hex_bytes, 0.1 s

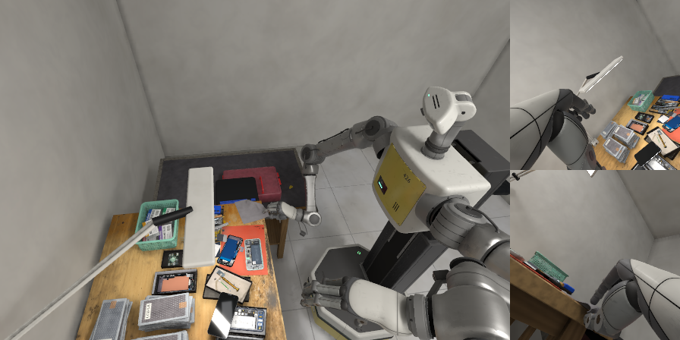R 61 1115 814, -84 50 19, -49 -87 11, 7, tips 16 33 134, 17 66 135, 7 47 80, -11 44 71. L 164 579 198, -35 93 14, 87 38 -33, 104, tips 9 10 133, 25 -112 135, 6 -113 135, -11 -113 131. Camera 1124, 0 70 71, 100 0 0

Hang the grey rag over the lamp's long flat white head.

7FE7F87F0800800800FFF8008008008057F4802800800800800800800800800800800800800000800800800800800800800800800800800800
